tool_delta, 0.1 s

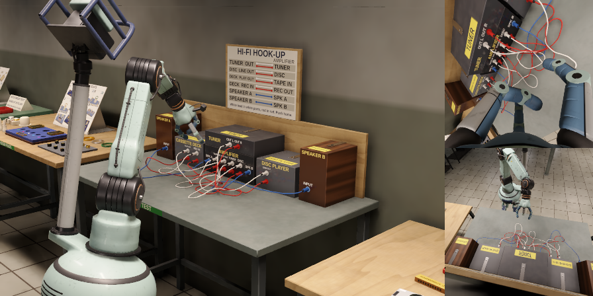R -99 501 2244, 45 79 41, -58 61 -54, 74, tips 0 28 102, 46 27 147, -47 27 146. Base. Camera 745, 0 24 97, 100 0 0

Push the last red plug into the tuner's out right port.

done
